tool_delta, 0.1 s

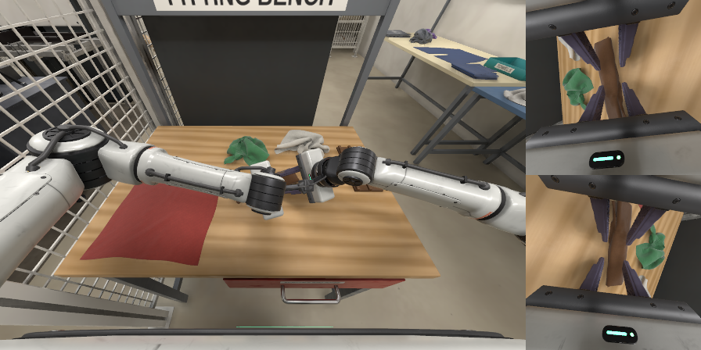R 73 447 358, -42 78 46, -27 -59 76, 44. L 13 446 336, 3 78 62, 27 59 -76, 41. Base. Head 0 49. Camera 1368, 0 75 66, 100 0 0

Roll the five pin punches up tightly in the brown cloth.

R500501484516498504500 L499500485484498496504 B500500500 E500500
